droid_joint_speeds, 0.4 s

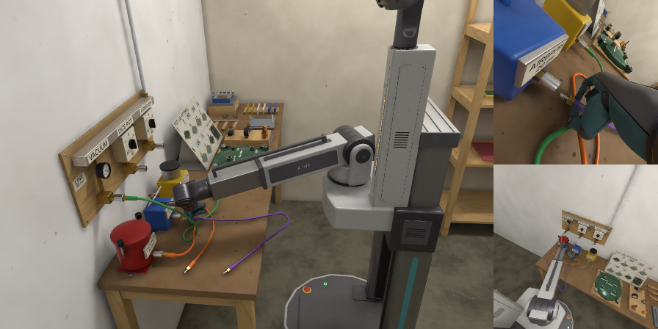R joints -20 81 161 -34 -94 111, 660 112 19, 0 0 -100, 1 -100 0, 0, tips 18 36 104, 21 59 104, 7 33 70, -8 29 64, -17 31 57. Torso joints 699. Base. Camera 216 1264 925, 16 -86 -48, -99 -15 -6

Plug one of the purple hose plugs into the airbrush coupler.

[0.00, 0.00, 0.000, 0.00, 0.00, 0.00, 1.00, -0.002, -0.002, 0.002, -0.002, 0.004, 0.003, 0.000, 0.000, 0.000, 0.000, 0.000, 0.000, 0.000, 0.000, 0.000, 0.000, 0.000, 0.000, 0.000]
